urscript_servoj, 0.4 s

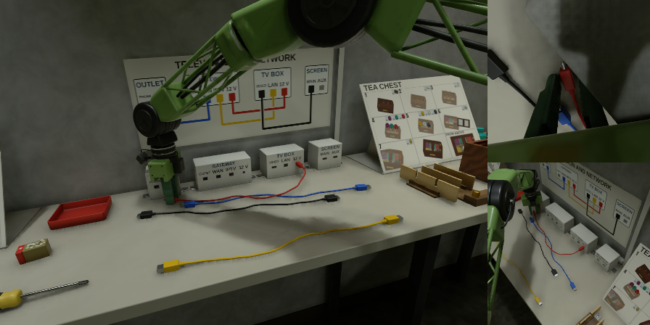R joints -7 64 56 0 60 -20, 1115 126 0, 0 0 -100, 46 -89 0, 24. Torso joints 597. Base. Camera 549 554 361, 55 -76 -35, -82 -57 -6
servoj([-0.1187, 1.1236, 0.9742, 0.0027, 1.0460, -0.3575])
rq_move(197)
set_torso([0.597])
set_base([0.000, 0.000, 0.0000])

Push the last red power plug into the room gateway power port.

rq_move(255)
set_base([0.000, 0.000, -0.0001])
